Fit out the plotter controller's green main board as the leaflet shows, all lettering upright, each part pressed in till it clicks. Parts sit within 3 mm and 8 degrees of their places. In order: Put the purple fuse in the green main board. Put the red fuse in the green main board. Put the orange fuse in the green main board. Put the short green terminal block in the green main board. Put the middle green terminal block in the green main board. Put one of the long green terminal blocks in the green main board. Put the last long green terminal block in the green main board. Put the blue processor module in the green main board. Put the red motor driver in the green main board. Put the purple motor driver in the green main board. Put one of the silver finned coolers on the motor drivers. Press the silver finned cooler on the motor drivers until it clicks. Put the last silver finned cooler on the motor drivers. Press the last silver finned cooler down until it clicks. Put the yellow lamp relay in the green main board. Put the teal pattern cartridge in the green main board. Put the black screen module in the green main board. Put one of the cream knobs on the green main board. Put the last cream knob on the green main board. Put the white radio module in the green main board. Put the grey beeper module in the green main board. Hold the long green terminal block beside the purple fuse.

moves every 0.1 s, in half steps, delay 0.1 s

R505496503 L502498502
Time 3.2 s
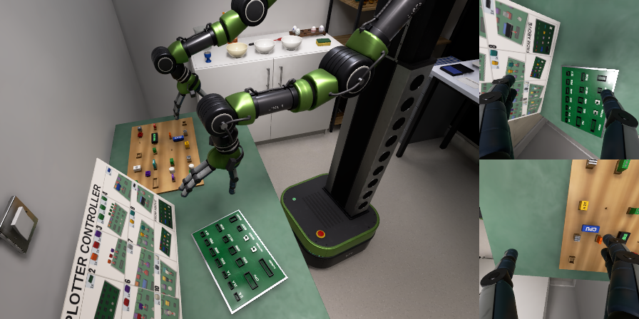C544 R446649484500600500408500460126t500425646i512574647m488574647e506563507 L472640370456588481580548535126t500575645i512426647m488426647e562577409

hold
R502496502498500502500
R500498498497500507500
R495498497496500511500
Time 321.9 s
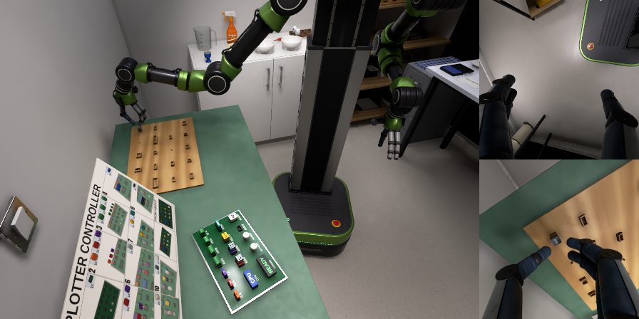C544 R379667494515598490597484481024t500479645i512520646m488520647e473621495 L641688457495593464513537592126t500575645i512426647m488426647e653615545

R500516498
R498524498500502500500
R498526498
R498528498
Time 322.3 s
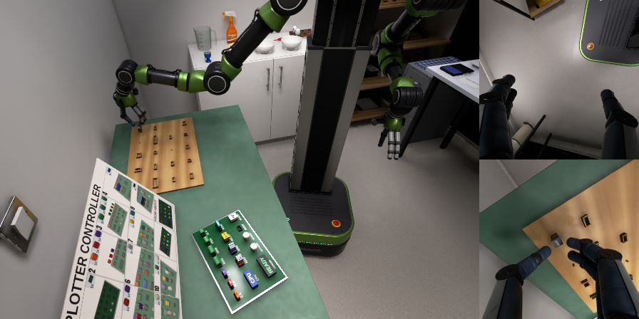C544 R378670494515598490597483480024t500479645i512520646m488520647e473621494 L641688457495593464513537592126t500575645i512426647m488426647e653615545

R500526498t500504500i500497500m500496500
R502522500t500505500i500496500m500495500
R502516500t500505500i500496500m500495500
R502510500t500505500i500496500m500495500
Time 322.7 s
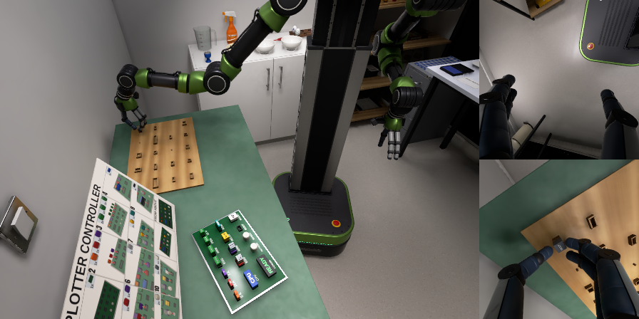C544 R378674494515598490597483480017t500483645i512517646m488517647e473621494 L641688457495593464513537592126t500575645i512426647m488426647e653615545

R502504500t500505500i500496500m500495500
Rt500505500i500496500m500495500
Rt500499500i500501500m500495500
Rt500499500m500495500
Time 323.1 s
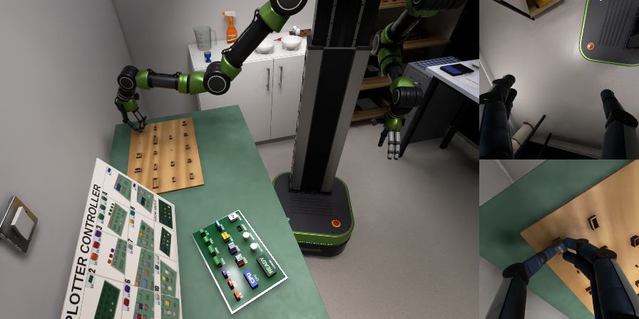C544 R378675494515598490597484480009t500487646i512515647m488511647e473621494 L641688457495593464513537592126t500575645i512426647m488426647e653615545

Rm500495500
Rt500501500i500499500m500497500
Rt500506498i500495499m500497499
Rt500511496i500491498m500494497
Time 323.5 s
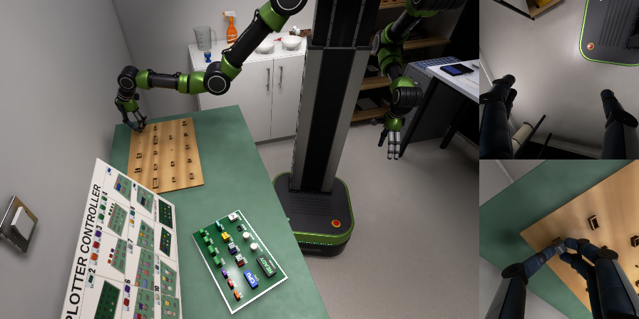C544 R378676494515598490597483480008t500486646i512516647m488507647e473621494 L641688457495593464513537592126t500575645i512426647m488426647e653615545

Rt500508497i500494498m500496498
Rt500507497i500492497m500496498
Rt500507497i500491497
Rt500508497i500490497m500496498
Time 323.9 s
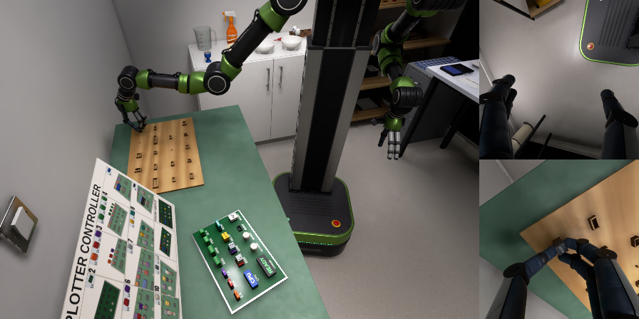C544 R378676494515598490597483480004t500489645i512515647m488505646e473621494 L641688457495593464513537592126t500575645i512426647m488426647e653615545

hold
R504498497i500490496
Rt500509496
Ri500489496
hold
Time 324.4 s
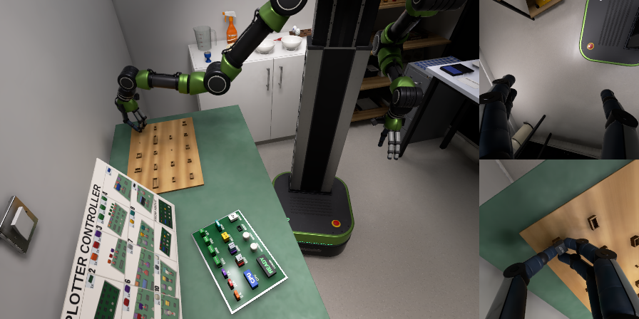C544 R378676494515598490597484480004t500489645i512515647m488504645e473621494 L641688457495593464513537592126t500575645i512426647m488426647e653615545

Rm500496498
Rt500509496
Ri500488496
R502490500t500515493i500484493m500491496
R502472500t500520489i500479491m500487494
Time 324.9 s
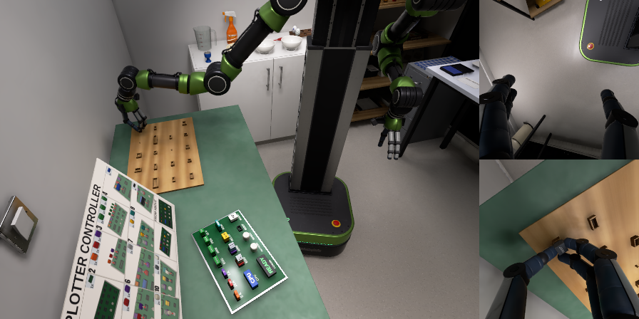C544 R378676494515598490597484480003t500489645i512515647m488504645e473621494 L641688457495593464513537592126t500575645i512426647m488426647e653615545

R509450492500498500500t500521489i500478490
R520428480500496500500t500521489
R541424453500494500500i500477489m500492495
R568432421500492500500m500492496
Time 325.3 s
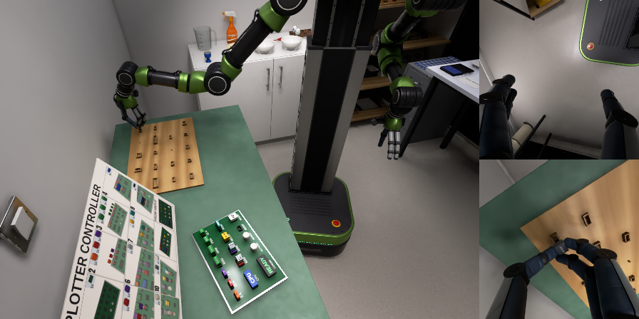C544 R379669492515598490597484481000t500491644i512515646m488501644e474621494 L641688457495593464513537592126t500575645i512426647m488426647e653615545

R591450394502490498500
R608466376502490498500
R616478366502490498500
R619486364500492498500
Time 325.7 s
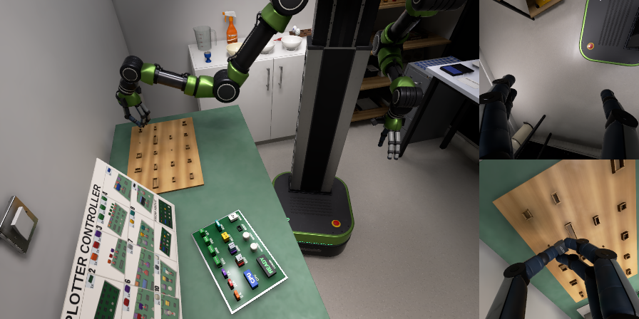C544 R391660478515599491598484485000t500491644i512515646m488501644e482628488 L641688457495593464513537592126t500575645i512426647m488426647e653615545

R619490364500494498500
R619494364500494498500
R619496364500494498500
R619496362499494496500i500476488
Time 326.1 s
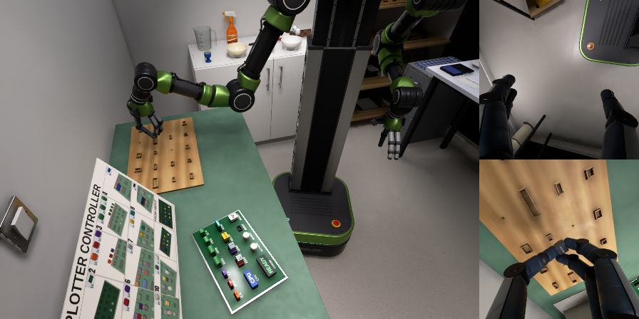C544 R410658456515599493598484489000t500491644i512515646m488501644e495634481 L641688457495593464513537592126t500575645i512426647m488426647e653615545

R619498364500494498500
R619498364500494498500
R619498364500494498500
R619498364500494498500
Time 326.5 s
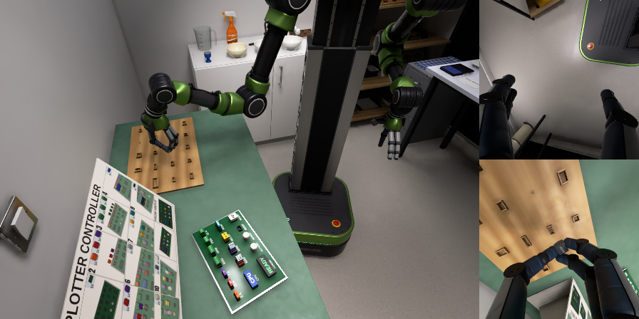C544 R429658434516598493598483492000t500491644i512515646m488501644e505637476 L641688457495593464513537592126t500575645i512426647m488426647e654615545

R619498364500494498500
R619500364500494498500i500475488m500493497
R617500364500494498500
R617502364500494498500
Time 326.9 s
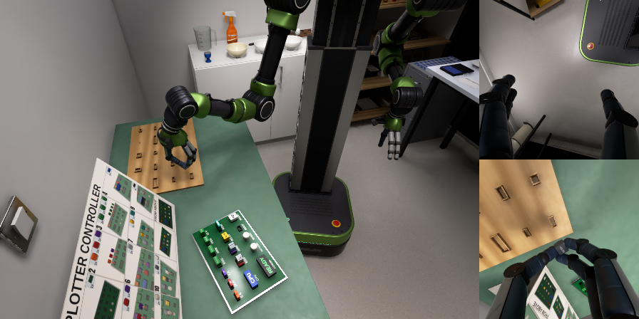C544 R448658412517598494598483496000t500491644i512515646m488501644e511638469 L641688457495593464513537592126t500575645i512426647m488426647e653615545

R617502364500494498500
R620504366500494498500
R619506364500492498500
R618512366500492500500
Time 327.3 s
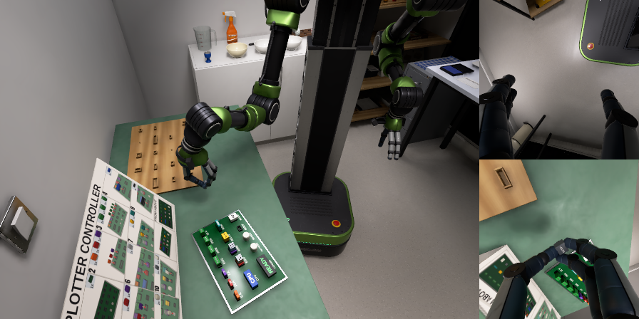C544 R466659390518598495598482499000t500491644i512515646m488501644e515636460 L641688457495593464513537592126t500575645i512426647m488426647e653615545

R609520374500492500500
R596534391498490498500
R575546415498490498500
R548556447
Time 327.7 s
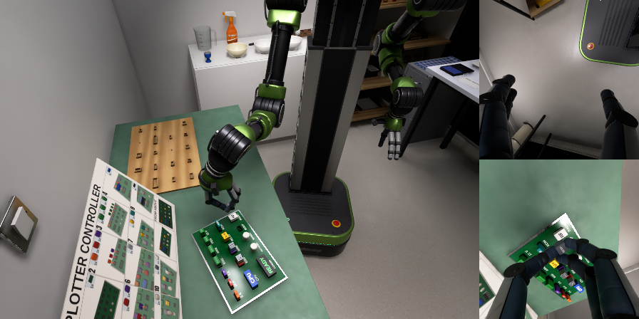C544 R484662369518598497598482503000t500491644i512515646m488501644e519631449 L641688457495593464513537592126t500575645i512426647m488426647e653615545

R525552474i500474487m500494497
R513540491
R504524499500498500500
hold
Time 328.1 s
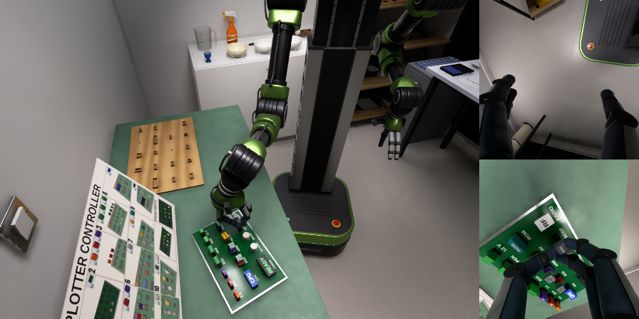C544 R490670362519598497598482506000t500491644i512515646m488501644e521630446 L641688457495593464513537592126t500575645i512426647m488426647e653615545

hold
hold
R500498502
hold
hold
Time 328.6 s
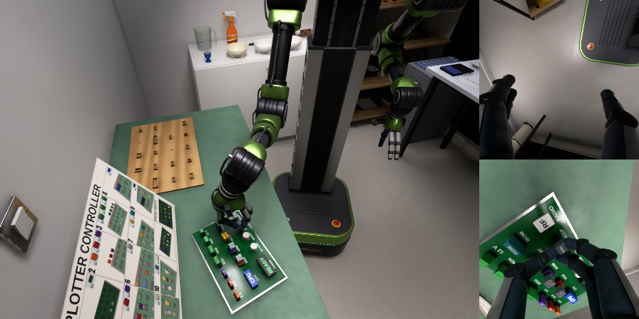C544 R490672362519598497598482507000t500491644i512515646m488501644e521630447 L641688457495593464513537592126t500575645i512426647m488426647e653615545

hold
hold
R499498504t500520490i500474486m500495498
hold
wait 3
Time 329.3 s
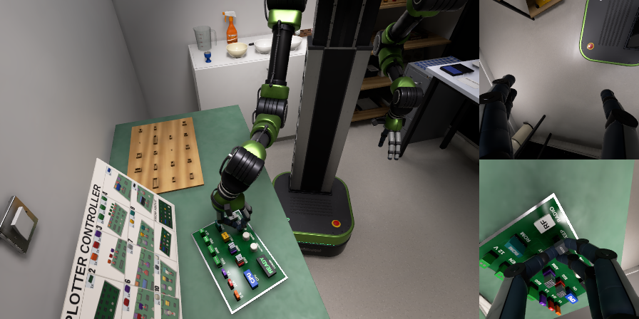C544 R490672363519598497598482507000t500491644i512515646m488501645e521630447 L641688457495593464513537592126t500575645i512426647m488426647e653615545

R498502502500496498500
R498506502501494496500
R498506502
R498504502502496498500
hold
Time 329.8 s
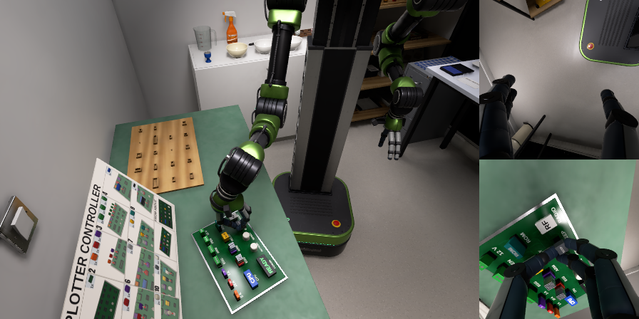C544 R490673363520598498597480509000t500491644i512515646m488501645e521630447 L641688457495593464513537592126t500575645i512426647m488426647e653615545

R500500502i500473485
hold
hold
hold
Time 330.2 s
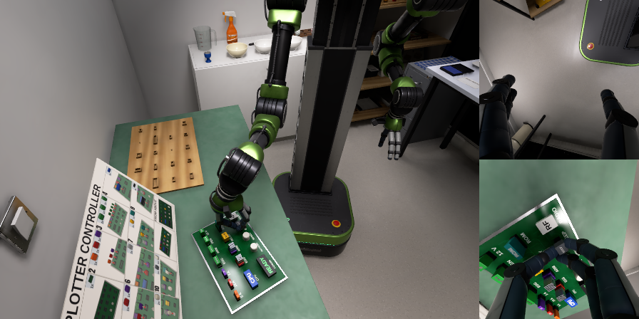C544 R490673363521598499597480510000t500491644i512515646m488501645e521630447 L641688457495593464513537592126t500575645i512426647m488426647e653615545

R502500500
R502502500
hold
R500504502
R500506502
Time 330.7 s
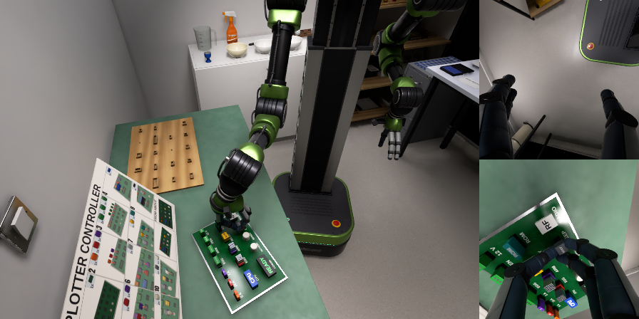C544 R490674363521598499597480510000t500491644i512515646m488501645e521630446 L641688457495593464513537592126t500575645i512426647m488426647e653615545

R500508502
R500508502
hold
Rm500496499
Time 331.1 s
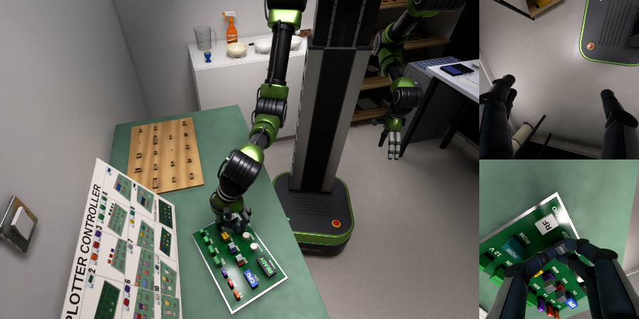C544 R490674363521598499597480510000t500491644i512515645m488501645e521630446 L641688457495593464513537592126t500575645i512426647m488426647e653615545

hold
hold
R501508504
R501512504
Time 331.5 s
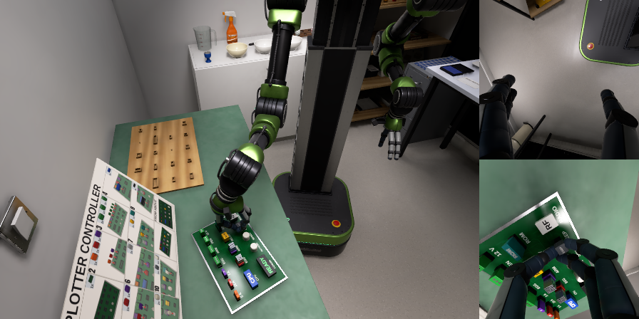C544 R490674362521598499597480510000t500491644i512515645m488501645e521630446 L641688457495593464513537592126t500575645i512426647m488426647e653615545

R501516504
R501520504
R503524504
R503526504
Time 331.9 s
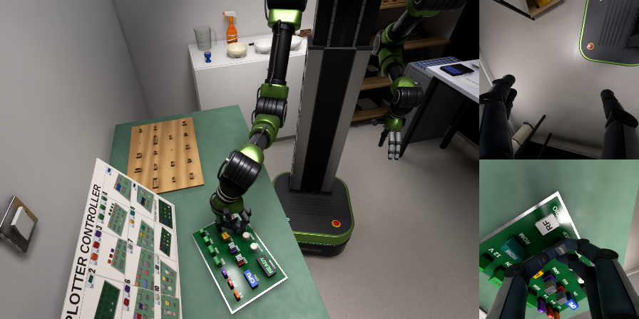C544 R490675362521598498597480510000t500491644i512515645m488501645e520630446 L642688457495593464513537592126t500575645i512426647m488426647e653615545

R503528504
R503526504500500500500
Rt500521488i500480493m500488492
R500502498
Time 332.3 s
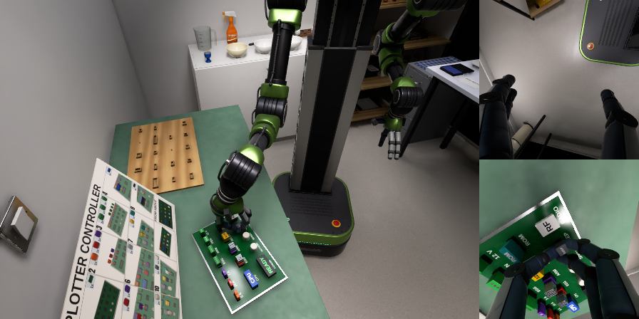C544 R490676363520598498597480510000t500492643i512516645m488501645e521630447 L642688458495593464513537592126t500575645i512426647m488426647e653615545

R500500500
hold
Rt500518490i500477491
R502502502
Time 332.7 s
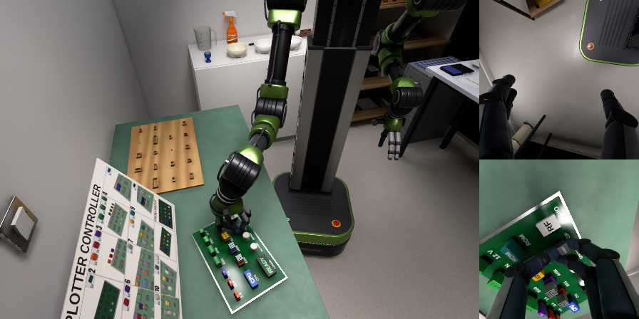C544 R489676363521598499597480510000t500493642i512517646m488500643e520630447 L641688457495593464513537592126t500575645i512426647m488426647e653615545

hold
Rt500517491i500478492m500490495
R505502503t500509496i500489497m500495498
R505500503t500499500i500500501m500501500
R507500503t500498500i500501500m500501500
R509500502t500498500i500503500m500503500
R509500504t500497500i500504499m500505500
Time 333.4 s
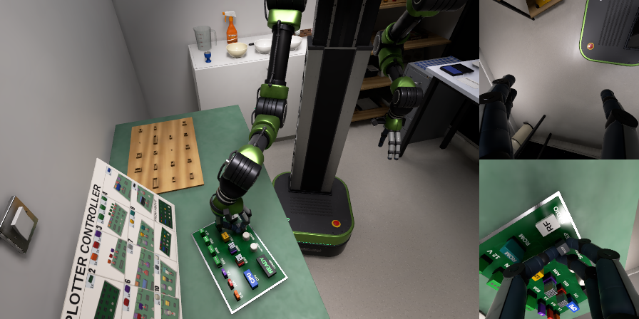C544 R490676362520598499597480510002t500491643i512518647m488500644e521630447 L641688457495593464513537592126t500575645i512426647m488426647e653615545

Rt500494501i500505500m500514502
Rt500492502i500502500m500518502
Rt500492502i500498500m500515502
Rt500493502i500496500m500507501
